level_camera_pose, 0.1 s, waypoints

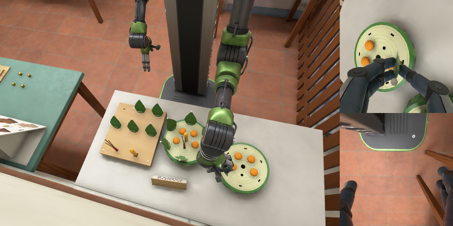R -210 971 821, 0 100 1, -16 1 -99, 126, tips 0 -75 146, 12 74 147, -12 74 147. L 128 795 142, 47 87 -15, -87 43 -24, 1, tips 0 10 145, 12 -8 146, -12 -8 146. Base. Camera 1713, -8 90 43, 100 9 0
R448743455500600501484501401126t500500500i500500500m500500500 L532699285547587485413543476001t500500500i500500500m500500500 B500500500

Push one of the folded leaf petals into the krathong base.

L532703285545588485412541478000t500477488i500523487m500521489 B499500500
